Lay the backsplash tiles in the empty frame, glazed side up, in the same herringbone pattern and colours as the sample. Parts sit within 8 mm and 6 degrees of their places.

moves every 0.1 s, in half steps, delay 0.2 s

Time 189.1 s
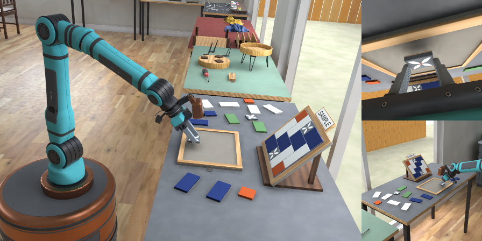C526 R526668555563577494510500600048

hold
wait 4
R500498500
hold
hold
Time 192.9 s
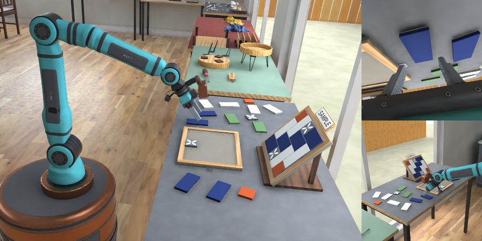C526 R532669611559581496506500600067

hold
hold
R500512500
R500526500
R498532500
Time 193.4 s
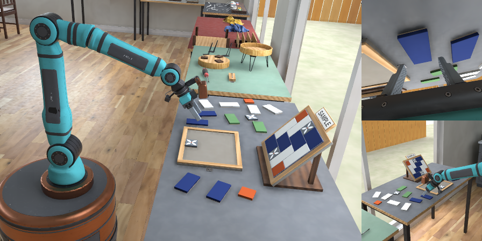C526 R532670611559581496506500600067

R498526500
R496514500
hold
hold
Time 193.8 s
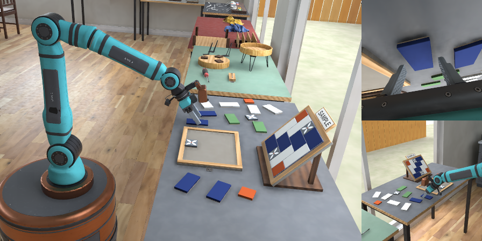C526 R533675611559581496506500600067

R498496500500500500472
hold
hold
R500498500
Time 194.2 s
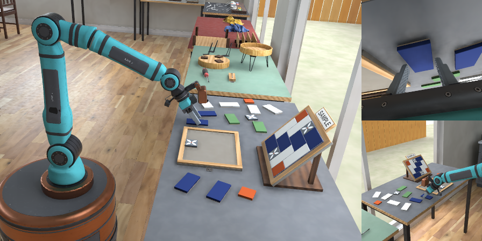C526 R532675611559581496506500600048

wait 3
R498484498
R498470496500502500500
R495458488500514500500
R493460480500526500500
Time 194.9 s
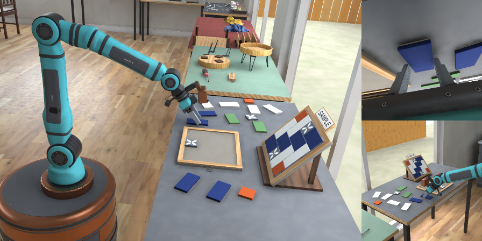C526 R533675611559581496506500600048

R494466472500538500500
R493474465500544500500
R493482463500548500500
R492486461498548501500
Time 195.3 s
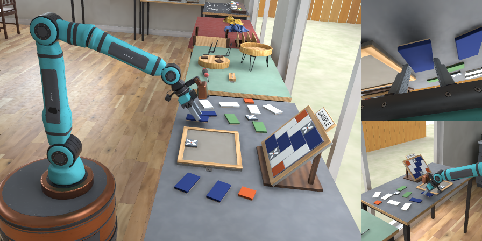C526 R532669608558581489519500598048

R491488461498548501500
R491488463497548499500
R490490463499550498500
R489492462500550500500
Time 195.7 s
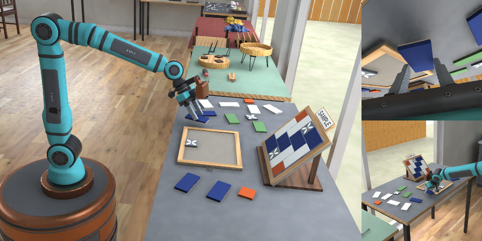C526 R531666601552581473546500589048

R489494461500550500500
R491496461500548500500
R491496462500548500500
R488496463500548500500
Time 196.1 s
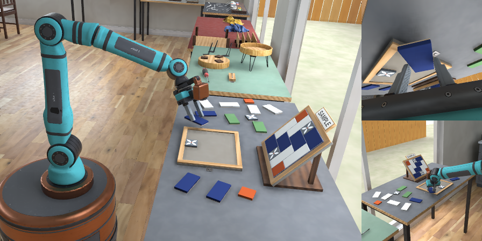C526 R529665595542581459570500572048

R488496463499550502500
R488500464499550502500
R489500462497550501500
R489502462498548499500
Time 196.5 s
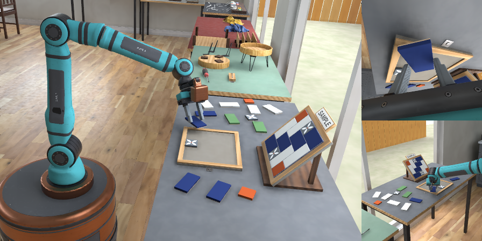C526 R528665588529581449588500548048

R488504462500548500500
R490504462500548500500
R489506463500544500500
R490506466500540500500
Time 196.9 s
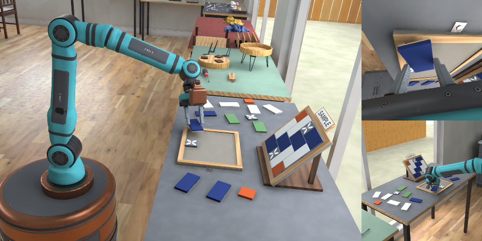C526 R526666581512581442598500520048

R490508473500530500500
R492508482500520502500
R496506490498510500500
hold
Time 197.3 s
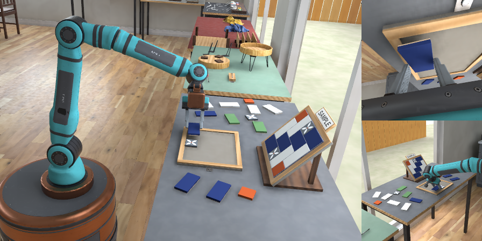C526 R524668575497581442600500494048

R498500498500502500500
hold
hold
R498502500
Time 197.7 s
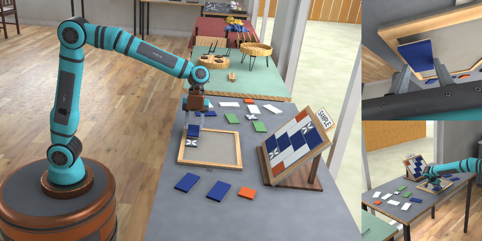C526 R524669574495581441600500491048

R498508502
R498516502
R498518502
R496516500
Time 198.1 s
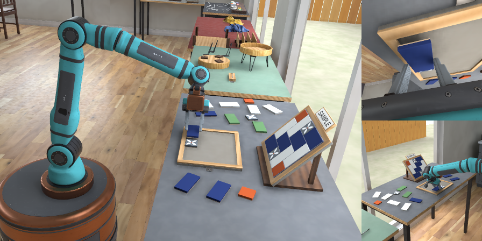C526 R524669574494581442600500491048

R496510500500500500510
R498504500500500500506
hold
hold
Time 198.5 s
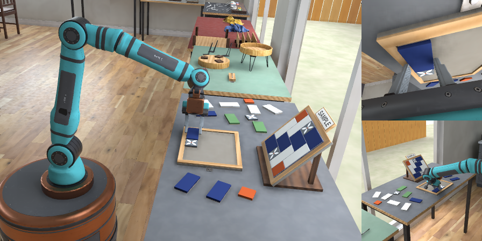C526 R524673574494581441600500491056

R498498500
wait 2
R500484502
R505470508500496500500
R519460528498486500500
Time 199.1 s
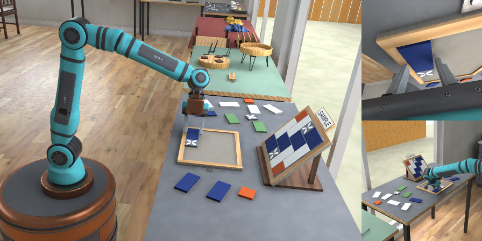C526 R524673574494581441600500491054

R537458553498474500500
R557464578498464500500
R568470592500456500513
R575480598500452498500
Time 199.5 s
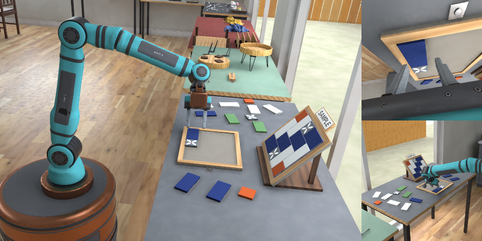C526 R528667580500580441600501500054

R574482602498452498500
R575488603498452498500
R575490603499452498500
R576492603501450498500
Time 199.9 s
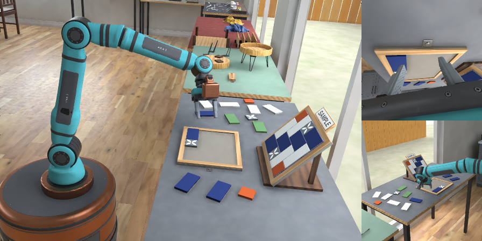C526 R541663597516580442596501528067

R575494602501450498500
R576494603501450498500
R576496603501452498500
R576498604500452497500
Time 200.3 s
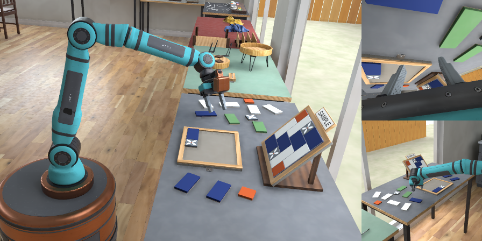C526 R555662615533580449584501554067

R576500606500452497500
R575500607500450497500
R578502605501450499500
R579502606502450499500
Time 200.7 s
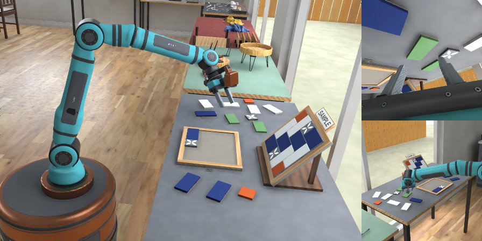C526 R568662633546579460565501576067

R577504607501452497500
R578506608501452497500
R577508609501452497500
R580510610501450497500
